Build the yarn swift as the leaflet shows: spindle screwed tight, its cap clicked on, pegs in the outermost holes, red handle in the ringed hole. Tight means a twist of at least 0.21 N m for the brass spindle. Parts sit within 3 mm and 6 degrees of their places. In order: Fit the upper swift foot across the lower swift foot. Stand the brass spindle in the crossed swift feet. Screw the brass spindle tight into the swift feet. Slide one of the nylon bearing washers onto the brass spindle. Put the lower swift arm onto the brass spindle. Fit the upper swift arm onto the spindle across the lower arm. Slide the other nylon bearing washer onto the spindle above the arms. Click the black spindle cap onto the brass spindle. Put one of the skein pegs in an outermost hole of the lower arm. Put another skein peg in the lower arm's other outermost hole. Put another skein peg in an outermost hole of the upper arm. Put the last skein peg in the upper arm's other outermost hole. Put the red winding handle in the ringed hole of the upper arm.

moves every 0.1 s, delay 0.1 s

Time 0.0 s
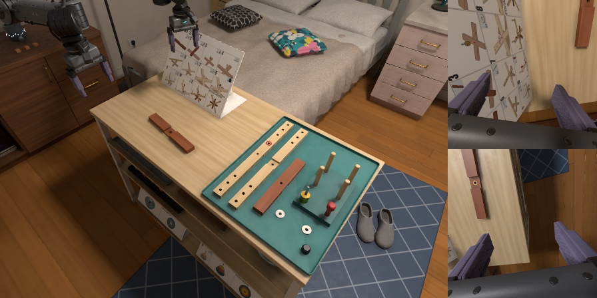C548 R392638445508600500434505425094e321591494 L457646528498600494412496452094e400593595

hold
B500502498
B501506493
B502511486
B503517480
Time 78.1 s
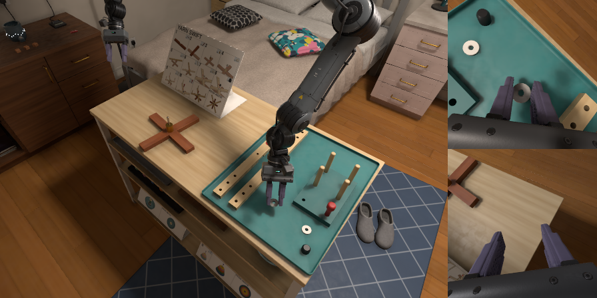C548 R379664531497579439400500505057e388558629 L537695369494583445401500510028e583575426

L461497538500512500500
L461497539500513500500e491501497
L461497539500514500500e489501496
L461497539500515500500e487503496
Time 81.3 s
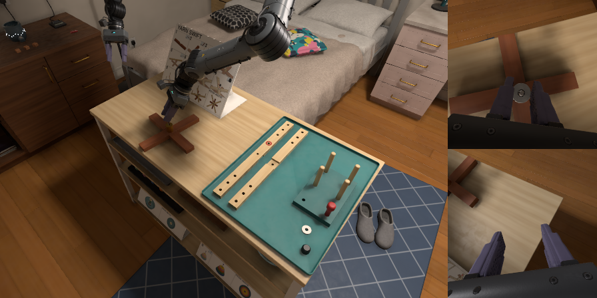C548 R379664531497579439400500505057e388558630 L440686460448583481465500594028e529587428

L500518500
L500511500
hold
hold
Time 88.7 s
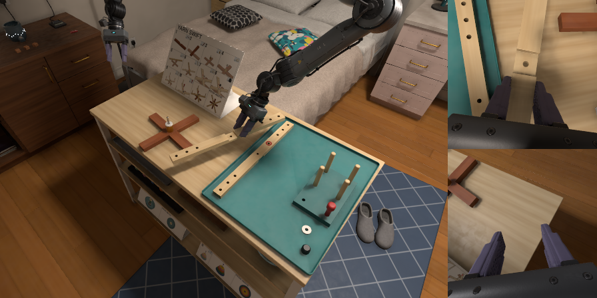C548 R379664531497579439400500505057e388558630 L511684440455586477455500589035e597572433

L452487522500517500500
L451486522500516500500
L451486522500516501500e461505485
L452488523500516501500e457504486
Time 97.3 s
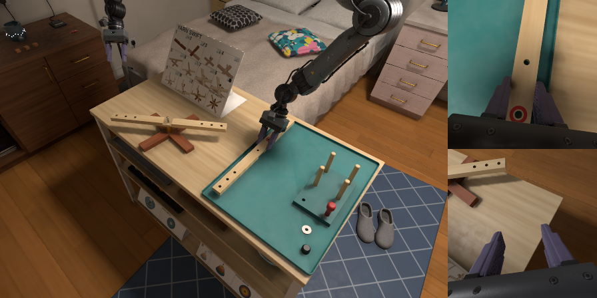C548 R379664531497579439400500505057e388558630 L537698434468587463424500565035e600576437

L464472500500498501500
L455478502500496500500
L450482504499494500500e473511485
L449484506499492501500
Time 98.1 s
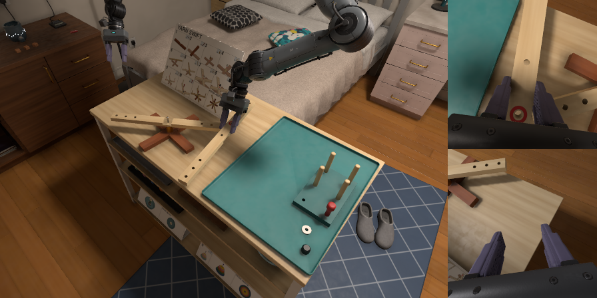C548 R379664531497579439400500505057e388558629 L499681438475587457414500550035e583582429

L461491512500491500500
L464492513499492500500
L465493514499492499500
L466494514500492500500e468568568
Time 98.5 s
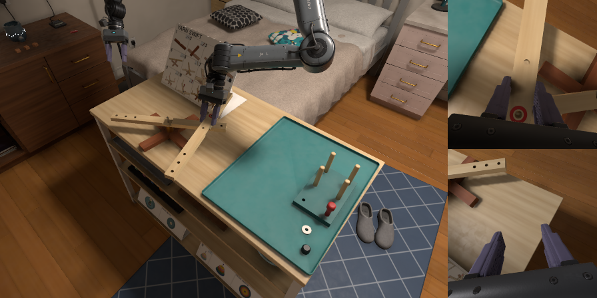C548 R379664531497579439400500505057e388558629 L482676444480586454408500539035e567603437

L470497515500492500500e475555571
L474497515499493499500e477536559
L468496519500492499500e472521541
L460495523500491500500e466510525
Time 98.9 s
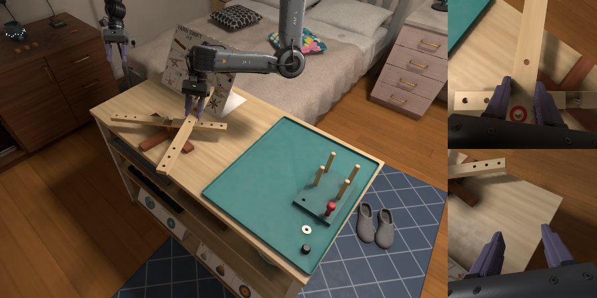C548 R379664531497579439400500505057e388558629 L468674450486587452404500528035e554627465

L456495527500492500500e459503515
L456497528499493500500e454498511
L457502529500495500500
L459507529
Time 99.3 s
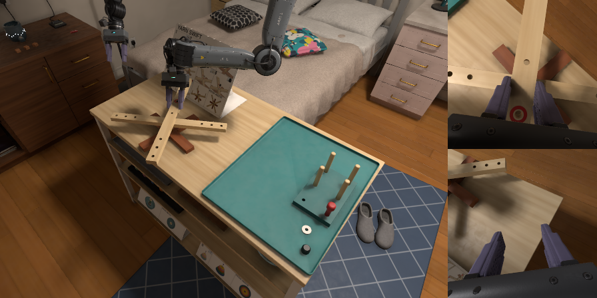C548 R379664531497579439400500505057e388558629 L449673462493587450401500515035e536629474

L467512524
L477515515
L489511507
L497504502
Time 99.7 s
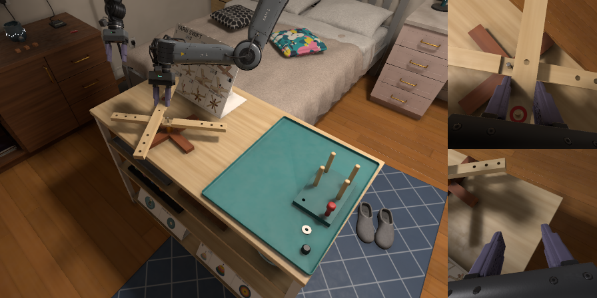C548 R379664531497579439400500505057e388558629 L436679471493587451401500514035e520624473

L500500501
hold
L500499500499500500500
hold
hold
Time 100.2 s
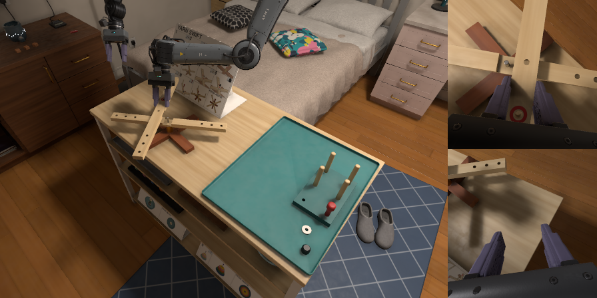C548 R379664531497579439400500505057e388558629 L436679471493587451401500515035e519623473

L509503498
L518506497
L520509497
L514510497
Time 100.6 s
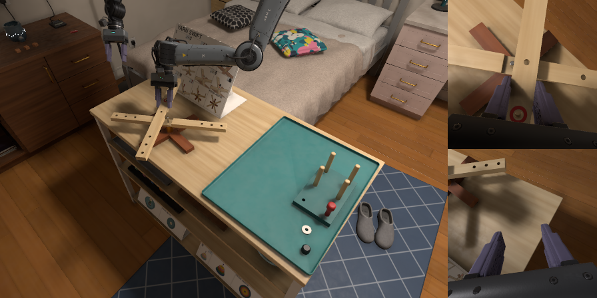C548 R379664531497579439400500505057e388558629 L440680470493587451401500515035e523624472

L507509498
L502508499
L499506500
L498502499
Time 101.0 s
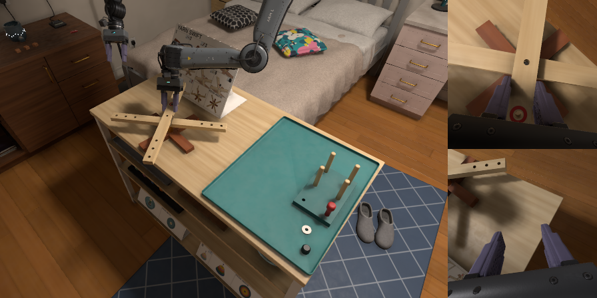C548 R379664531497579439400500505057e388558629 L444685470493587451401500515035e525624469

L498500499
L498501499
L499504499
L499506499
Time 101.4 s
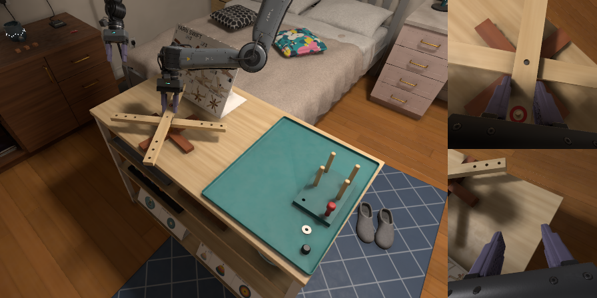C548 R379664531497579439400500505057e388558629 L443686469493587450401500514035e524624469

L500507499
L500507499
hold
hold
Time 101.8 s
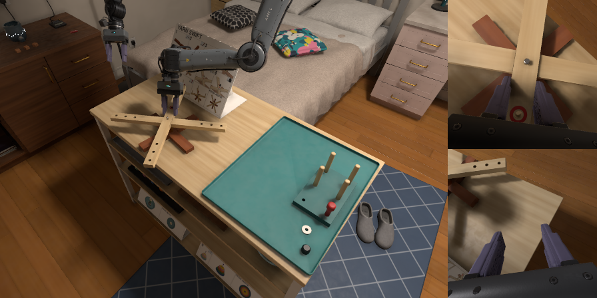C548 R379664531497579439400500505057e388558629 L443689469493587451401500514035e524622467

hold
L500501499
L500503500
L500503500
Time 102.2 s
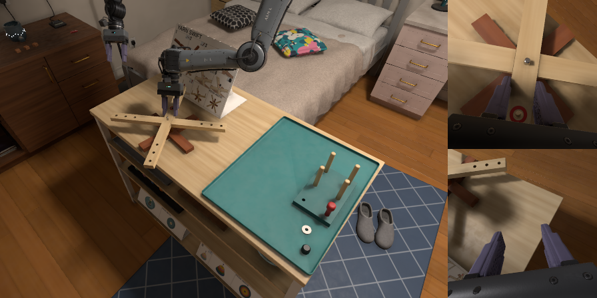C548 R379664531497579439400500505057e388558629 L443690469493587451401500515035e523622467

L500502500
L500501500
hold
hold
L500501500500500500514
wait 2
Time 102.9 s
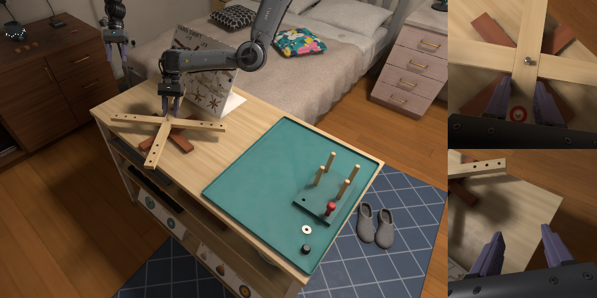C548 R379664531497579439400500505057e388558629 L443690469493586450401500514035e523622466

hold
hold
hold
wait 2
L500488502
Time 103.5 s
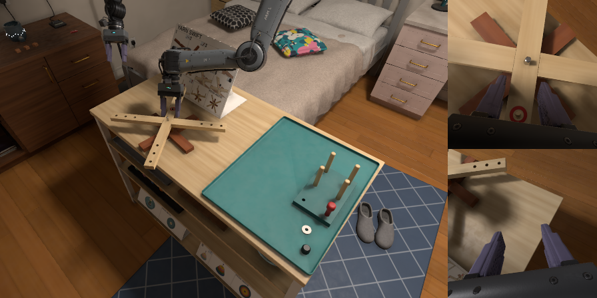C548 R379664531497579439400500505057e388558629 L443691469493586450401500514049e523622466

L503477501
L515475492
L528479479500499500500
L537487469499497500500
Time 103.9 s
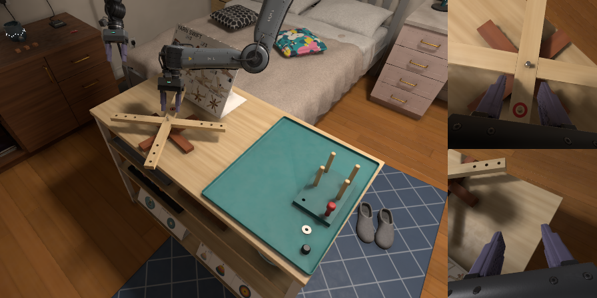C548 R379664531497579439400500505057e388558630 L446683469492587451401500515049e529625470

L540494465499496500500
L541499464499496499500
L540501464499495499500
L539502463499495500500
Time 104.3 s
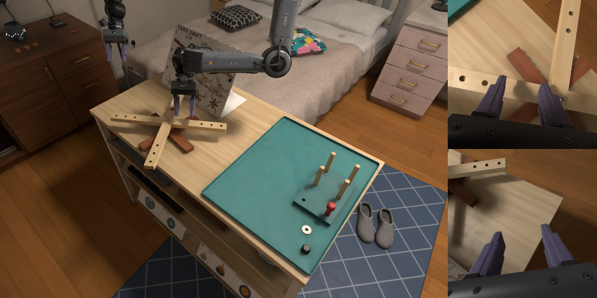C548 R379664531497579439400500505057e388558629 L463679454495586450400500510049e546628468

L539502463499495500500
L540503463499494500500
L539503464499494500497
L538503463499494499500
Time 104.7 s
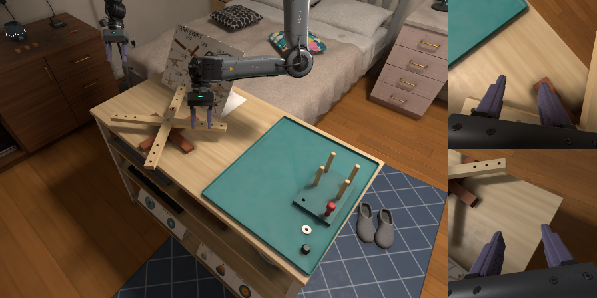C548 R379664531497579439400500505057e388558629 L480680438499586449400500501049e562624461

L538503463499494499500
L538504463499493500500
L538504462499493500500
L537503462499494500500
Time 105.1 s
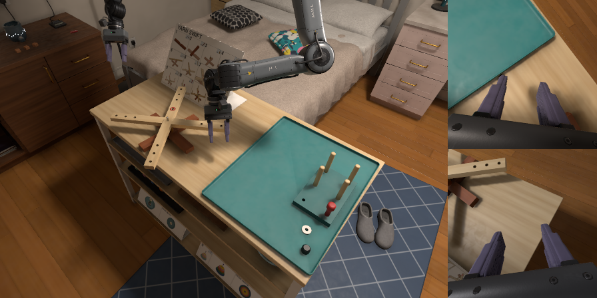C548 R379664531497579439400500505057e388558630 L497682421505585447400500491046e575616453

L537503462499494500500
L538503462499493500500
L537503462499493500500
L536503462500494500500
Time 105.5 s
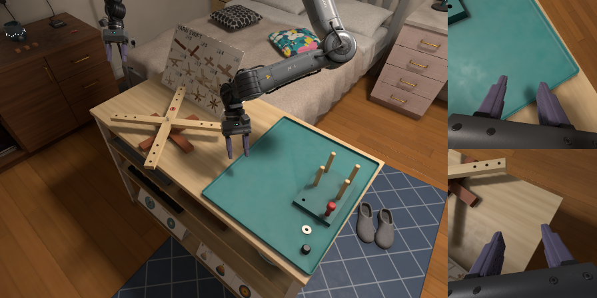C548 R379664531497579439400500505057e388558629 L514683404510584447402500481046e585604445

L536503462500494500500
L537503461499494500500
L537504462499494500500
L536504462499495500500
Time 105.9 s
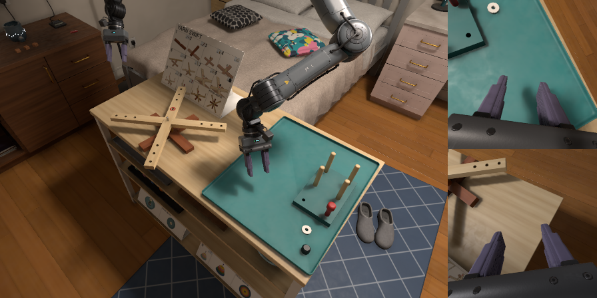C548 R379664531497579439400500505057e388558629 L530685387516584447404500472046e591595441

L535504461499495500500
L536505462499495500500
L536506462499495500500
L536508463499495500500
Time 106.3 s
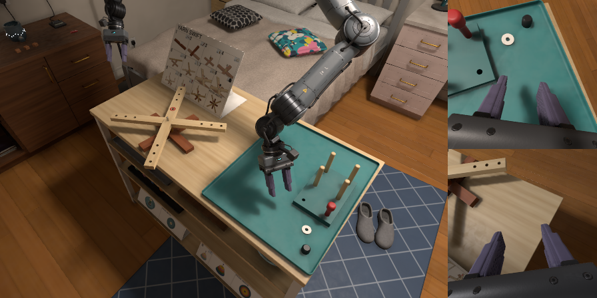C548 R379664531497579439400500505057e388558629 L546687370520583448407500464046e593591440

L533509465499496500500
L527508472
L520506480499498500500
L511504490
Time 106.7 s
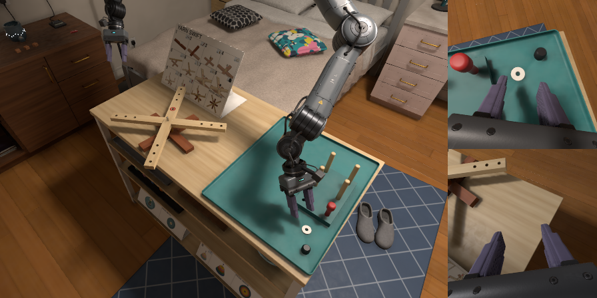C548 R379664531497579439400500505057e388558629 L560691354523582448409500459046e590591438

L502502497
hold
hold
L503508495
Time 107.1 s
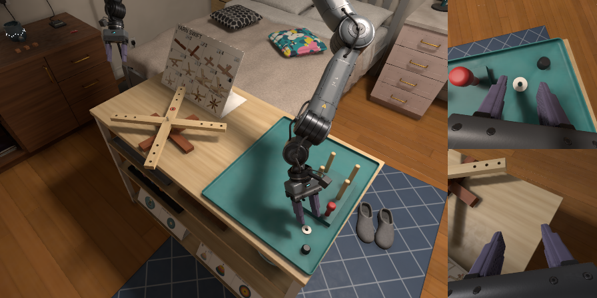C548 R379664531497579439400500505057e388558629 L563692351524582448409500458046e589592438

L505517489
L504520490
L502520493
L502519497
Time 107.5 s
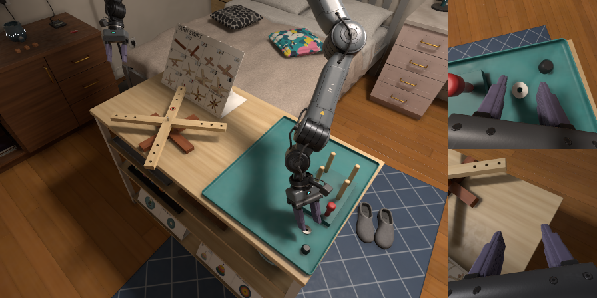C548 R379664531497579439400500505057e388558629 L565698348524582448409499458046e584596437

L500515499
L500508500
hold
hold
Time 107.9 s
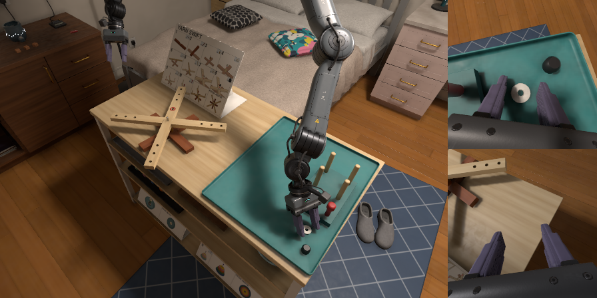C548 R379664531497579439400500505057e388558629 L565704347524582448409500458046e578600437

L500500500500500500460
L500501500500500500460
L500500500500500500460
hold
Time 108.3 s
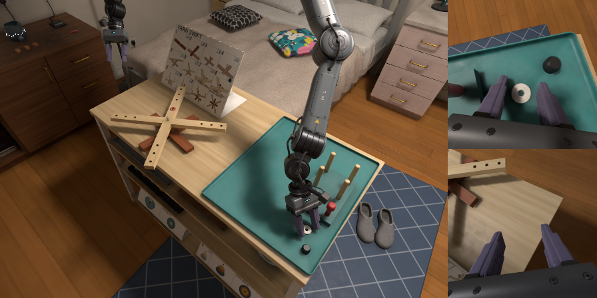C548 R379664531497579439400500505057e388558629 L565704347524582448409500458046e578600438

L500500500
L500500500500500500466
hold
hold
hold
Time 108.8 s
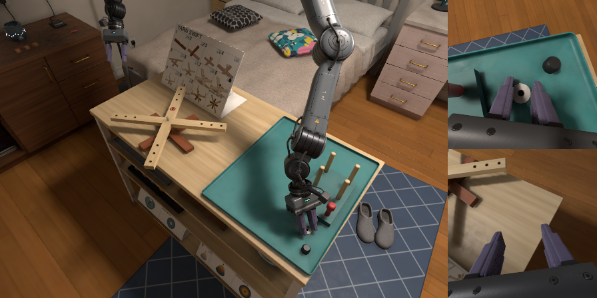C548 R379664531497579439400500505057e388558629 L565704347524582448409500458028e578600437

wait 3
L498488502500501500500
L493477506500503500500
L483477517501507499500
L470483529501510500500
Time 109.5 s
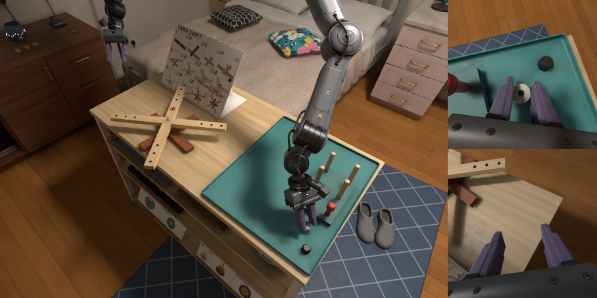C548 R379664531497579439400500505057e388557629 L563698349522582447408500461028e583596438

L462490536500512500500
L461494537500514500500
L461496537500515500500
L461497537500515500500
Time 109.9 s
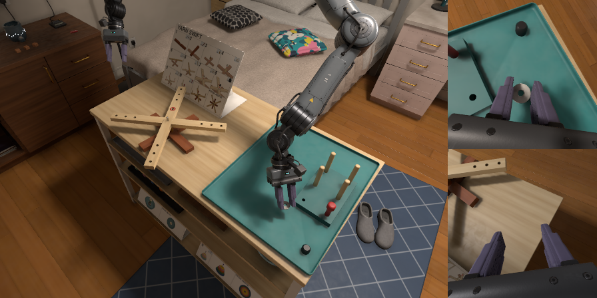C548 R379664531497579439400500505057e388558629 L547693365512582444402500480028e592591439

L460498538500516500500
L460497537500516500500
L460496537500517500500
L459496537500518501500
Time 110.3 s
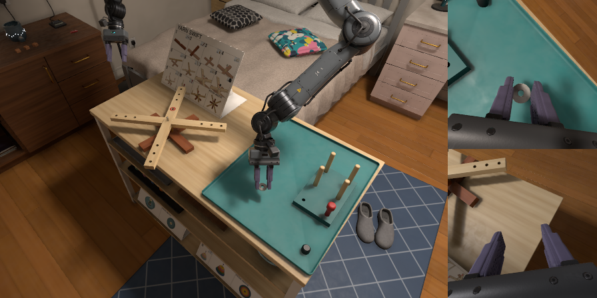C548 R379664531497579439400500505057e388558629 L529692382498582443400501504028e595590440

L460496537500518501500
L460496538501518500500
L460495538501518500500
L460494538500518500500
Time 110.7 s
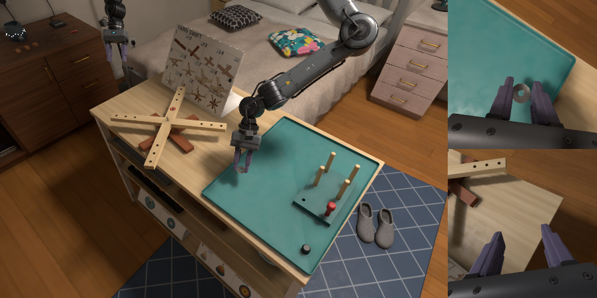C548 R379664531497579439400500505057e388558629 L511690399482582446405500531028e594591440

L460493538500518500500
L460492538500518501500
L461492538500518501500
L461492538500518500500
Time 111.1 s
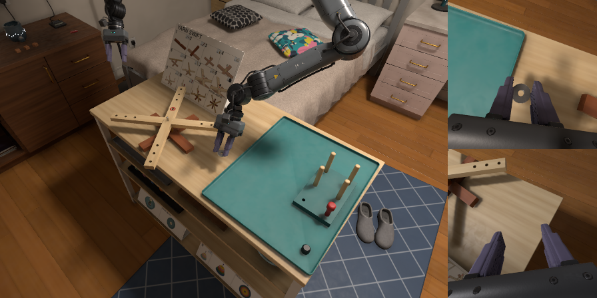C548 R379664531497579439400500505057e388558629 L494687416468582453417500556028e590595440

L461491538500517500500
L461491539500517500500
L461491539500516500500
L461492539501516500500
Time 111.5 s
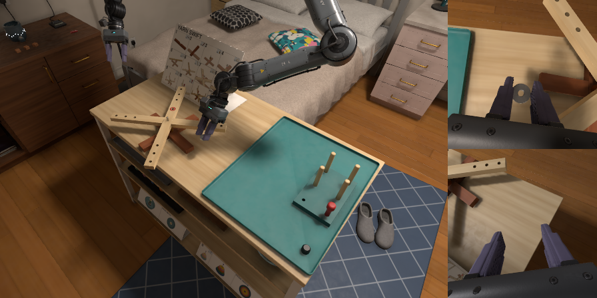C548 R379664531497579439400500505057e388558629 L476683433457582462435500576028e583599439

L461492538501515500500
L462493538500514500500
L462495539500513500500
L464498538500512500500
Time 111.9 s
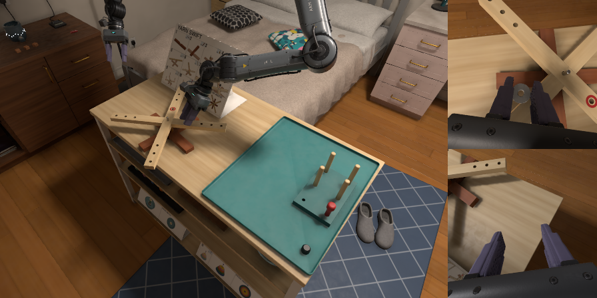C548 R379664531497579439400500505057e388558629 L459679450450582473453500588028e571606440

L470499530500509501500
L479500522501506500500
L489500512501504500500
hold
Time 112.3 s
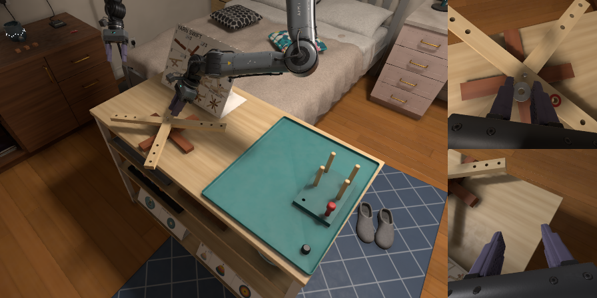C548 R379664531497579439400500505057e388558629 L448679462447582480464500593028e559611442

hold
hold
hold
L491501497
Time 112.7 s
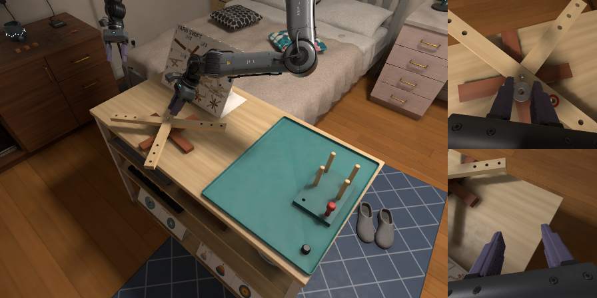C548 R379664531497579439400500505057e388558629 L447679462446582481465499594028e558611442

L482503493
L482505494
L489508496
L496510498
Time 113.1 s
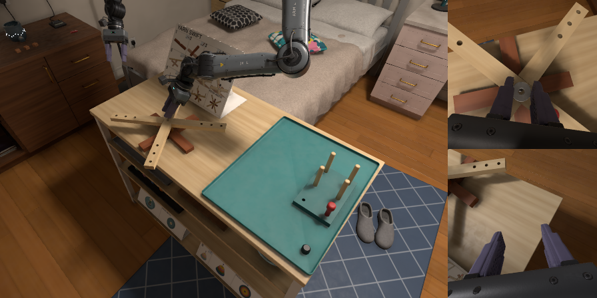C548 R379664531497579439400500505057e388558629 L441681460446582481465499594028e553612443

L499510499
L499509500
L500509500
L500505500
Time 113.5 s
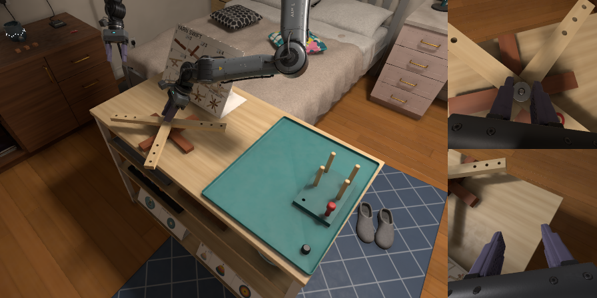C548 R379664531497579439400500505057e388558629 L440685460446582481465500594028e552613444

hold
hold
L500500500499500500516
hold
hold
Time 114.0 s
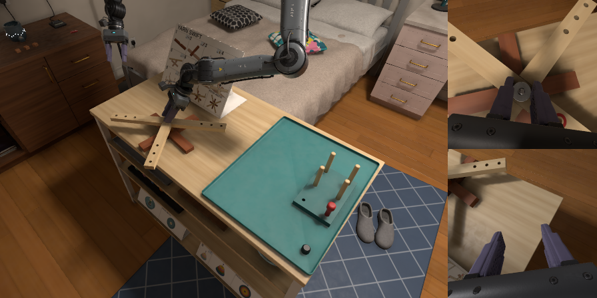C548 R379664531497579439400500505057e388558629 L440686460446582480465500594028e551613444

hold
hold
hold
hold
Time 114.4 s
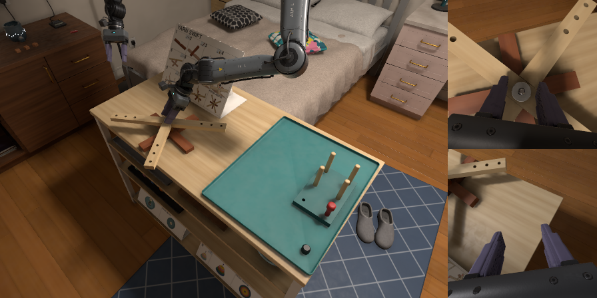C548 R379664531497579439400500505057e388558629 L440686460446582480465500594044e551613444

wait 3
L501489501
L505478499500499500500
L516479486500496500500
L528486473500493500500
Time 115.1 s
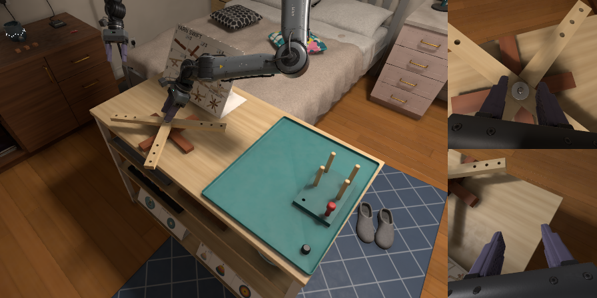C548 R379664531497579439400500505057e388558629 L441681460446582480465500594044e553612443

L534495465499490501500
L536503462498489501500
L536506462498488501500
L536507461499487501500
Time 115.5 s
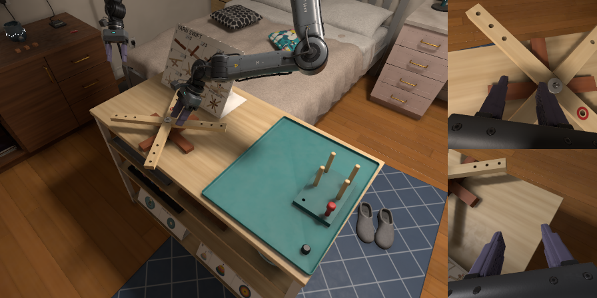C548 R379664531497579439400500505057e388558629 L455678446449581471452501588044e566606439

L536508460498487501500
L536508460498486501500
L536507461498485501500
L536507460498485501500
